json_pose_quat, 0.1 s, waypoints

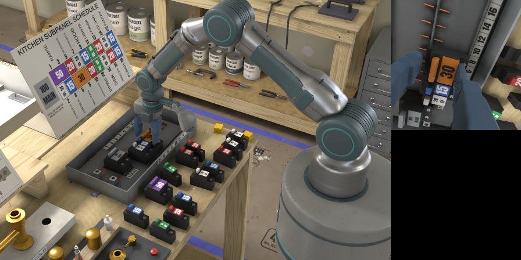R 657 -41 931, 1 0 -100, -100 0 -1, 57. Base. Camera -151 1102 2065, 39 -68 -62, -87 -49 0
{"arm": {"position": [0.657, -0.041, 0.931], "rotation": [0.004, -0.706, 0.708, -0.003], "gripper": 0.057}, "base": [0.000, 0.000, 0.000]}

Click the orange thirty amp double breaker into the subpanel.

{"arm": {"position": [0.657, -0.041, 0.930], "rotation": [0.000, -0.706, 0.708, -0.002]}, "base": [0.000, 0.001, 0.001]}
